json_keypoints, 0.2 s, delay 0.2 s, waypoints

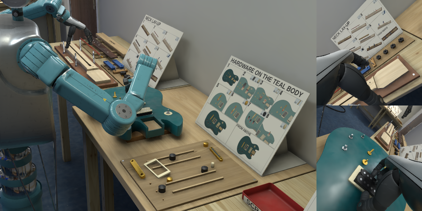R 451 -149 912, 0 -3 -100, 11 99 -3, 27, tips 16 19 106, 16 77 108, 6 44 69. L 420 318 1049, 0 0 -100, -100 0 0, 96, tips 15 12 123, 21 -106 124, 4 -106 125. Base. Camera -293 -1509 1612, 49 77 -41, 85 -53 1
{"right": {"points": [450.6, -145.6, 1032.1, 448.5, -172.5, 912.8, 453.7, -126.3, 911.4], "thumb": [16.2, 18.6, 106.4], "index": [16.0, 76.7, 107.6], "middle": [6.1, 43.5, 69.4]}, "left": {"points": [419.9, 318.3, 1168.5, 362.3, 318.3, 1048.3, 478.3, 318.1, 1048.7], "thumb": [15.2, 12.0, 123.1], "index": [21.2, -105.7, 124.2], "middle": [4.1, -106.2, 125.3]}, "base": [0.0, 0.0, 0.000]}

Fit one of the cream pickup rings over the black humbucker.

{"right": {"points": [452.7, -147.1, 1028.8, 450.7, -171.9, 909.4, 455.7, -128.0, 908.4], "thumb": [16.4, 20.7, 105.7], "index": [16.0, 75.0, 107.3], "middle": [6.1, 43.5, 69.3]}, "left": {"points": [420.0, 318.0, 1168.3, 362.0, 318.0, 1048.3, 478.0, 318.0, 1048.3]}, "base": [-0.2, -0.4, 0.000]}
